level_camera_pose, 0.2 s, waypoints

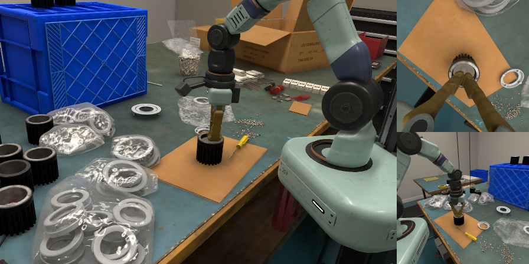R 61 340 727, 0 100 0, -5 0 100, 0. Camera 1169, 3 42 91, 100 -7 0
R515585432500600500495500600000

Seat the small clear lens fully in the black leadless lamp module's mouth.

R515586432500600500494500600000
